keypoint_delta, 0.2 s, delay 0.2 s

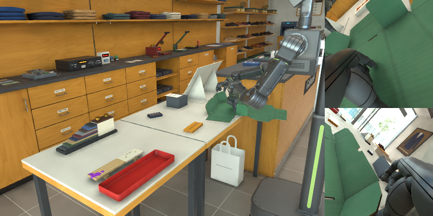R 414 508 1901, -43 88 -22, -76 -48 -43, 28, tips 13 11 91, 13 67 92, 5 37 62, -8 34 56, -18 33 50. L 473 562 1691, -1 100 -2, -17 -2 -99, 59, tips 14 8 103, 13 -91 103, 5 -37 62, -8 -34 56, -18 -33 50. Base. Camera 1372, -1 31 95, 100 3 0

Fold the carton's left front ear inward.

R498488442503497488515502484t500500500i500500500r500500501l500500501 L499514500501499493502500502t503499500i500494497m500501500r500500500l500500500
